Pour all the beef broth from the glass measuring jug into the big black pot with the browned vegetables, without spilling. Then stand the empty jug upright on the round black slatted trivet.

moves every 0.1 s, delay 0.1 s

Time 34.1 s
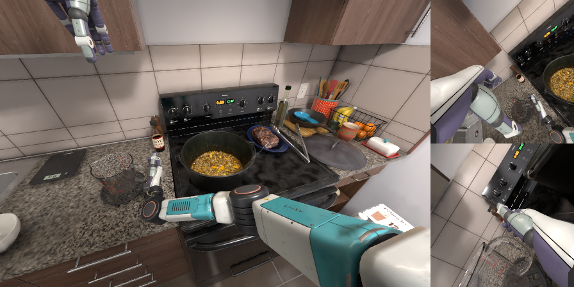C536 R424613368413485548547507588000t564596580i524588610m504592616r486587611l467577596e524590307 L443510342500600500531500405093t515510622i521397619m504395623r487394619l472398598e399514280

R517492491
R518484486
R519477482e528498508 L500499500
R517470476e527496508
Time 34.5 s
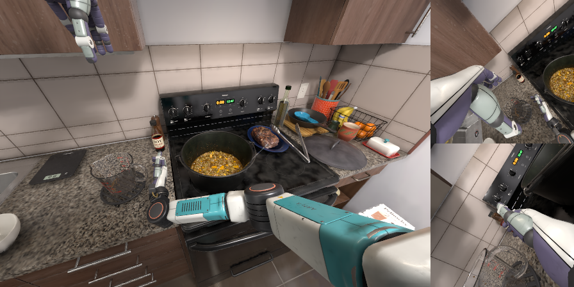C536 R432607363413485548547507588000t564596580i524588610m504592616r486587611l467577596e536590310 L443510342500600500531500405093t515510622i521397619m504395623r487394619l472398598e399514280

R515466473e524496507
R513465472e519496505
R510467474e514496504
R507473480
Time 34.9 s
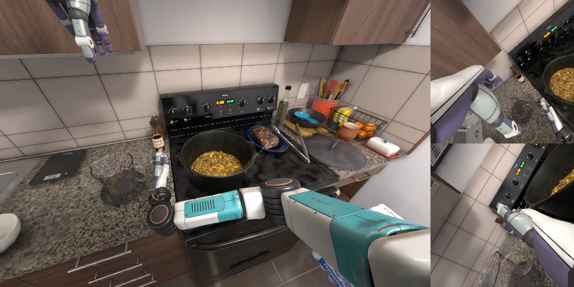C536 R438592351413486548547507588000t564596580i524588610m504592616r486587611l467577596e544589313 L443510342500600500531500405093t515510622i521397619m504395623r487394619l472398598e399514280

R504481485
R502488491
R501494495
hold
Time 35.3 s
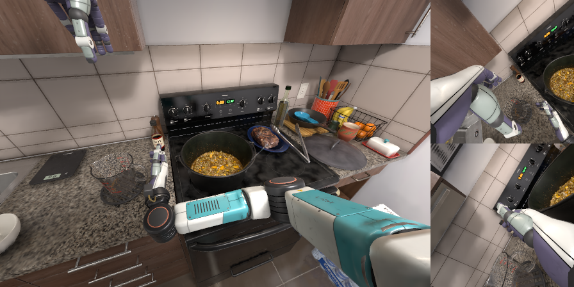C536 R439587346413485548547507588000t564596580i524588610m504592616r486587611l467577596e546589313 L443510342500600500531500405093t515510622i521397619m504395623r487394619l472398598e399514280

hold
L501499498
R500499499
R501500501
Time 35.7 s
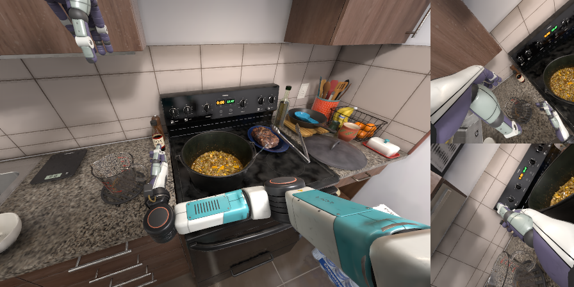C536 R439587346414485548547507588000t564596580i524588610m504592616r486587611l467577596e546589313 L443510342500600500531500405093t515510622i521397619m504395623r487394619l472398598e399514280

hold
hold
hold
hold
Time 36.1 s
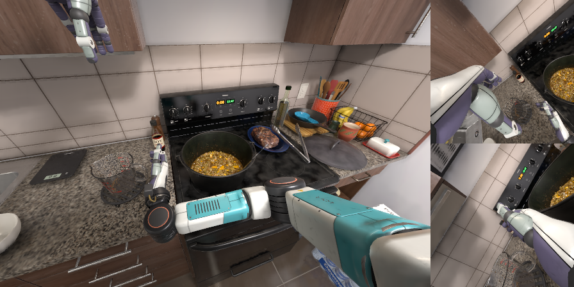C536 R439587347414485548547507588000t564596580i524588610m504592616r486587611l467577596e546589313 L443510342500600500531500405093t515510622i521397619m504395623r487394619l472398598e400514280

hold
hold
hold
hold
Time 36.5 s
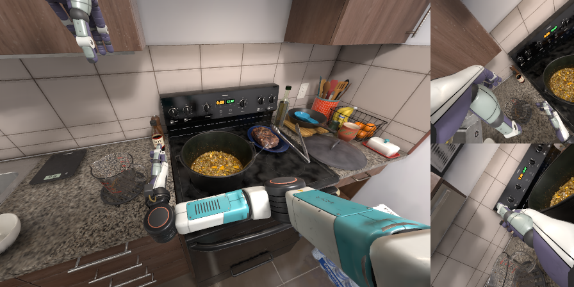C536 R439587347414485548547507588000t564596580i524588610m504592616r486587611l467577596e546589313 L443510342500600500531500405093t515510622i521397619m504395623r487394619l472398598e400514280

hold
hold
hold
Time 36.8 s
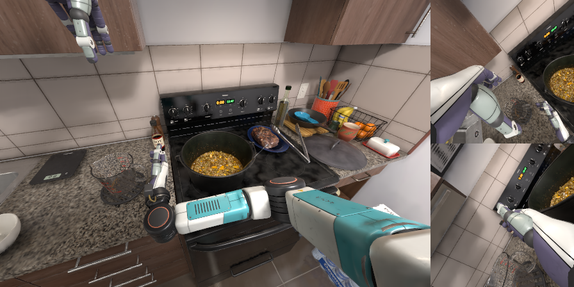C536 R439587347414485548547507588000t564596580i524588610m504592616r486587611l467577596e546589313 L443510342500600500531500405093t515510622i521397619m504395623r487394619l472398598e400514280

hold
hold
hold
hold
hold
hold
hold
hold
hold
hold
hold
hold
hold
L500500499
hold
hold
L500499499
hold
hold
hold
hold
hold
hold
hold
hold
hold
hold
hold
hold
hold
L500499498
R500499500 L500500500
R500500501 L501500502
hold
hold
hold
hold
hold
hold
hold
hold
hold
hold
R500499499
hold
hold
hold
hold
hold
hold
hold
L500499498
hold
R499500500
hold
hold
hold
hold
L501500500
hold
hold
hold
R500500500
hold
hold
hold
hold
hold
hold
hold
hold
hold
hold
hold
R500499500 L500499500
R501500501 L501500501
hold
hold
hold
hold
L499499499
hold
hold
hold
R500499500
hold
hold
hold
hold
hold
hold
hold
hold
L500500500
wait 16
L501499498
hold
L501500501
hold
hold
hold
hold
R499500499
hold
hold
hold
hold
hold
hold
hold
hold
hold
hold
hold
hold
R500500500 L500500500
R499500500 L499500500
hold
L500499499
done
